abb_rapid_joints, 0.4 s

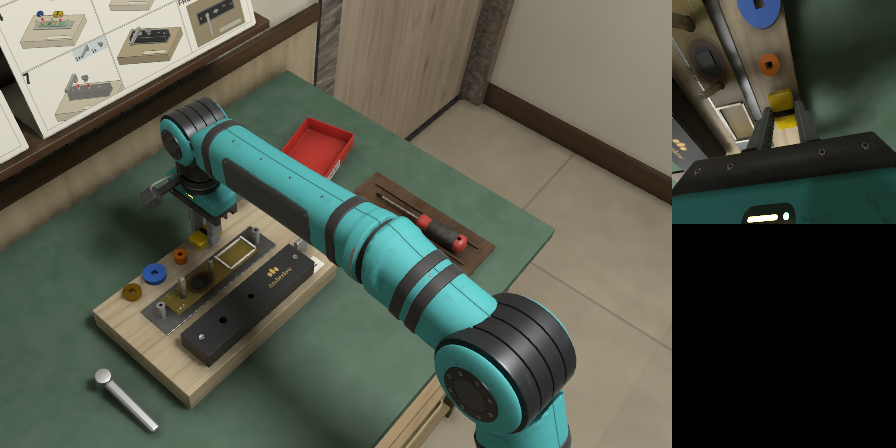R joints 2 24 76 0 80 84, 892 -32 69, 0 0 -100, 100 7 0, 29. Base. Camera 250 427 992, 41 -52 -75, -72 -69 8
MoveAbsJ [2.2,23.6,76.2,0.0,80.0,83.9], vmax, fine, tool0;
g_MoveTo 29.1;
Set_base [0.0,0.0,0.0];

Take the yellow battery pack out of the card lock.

MoveAbsJ [2.3,23.7,76.4,0.0,79.6,83.9], vmax, fine, tool0;
g_MoveTo 44.1;
Set_base [0.1,0.0,0.0];
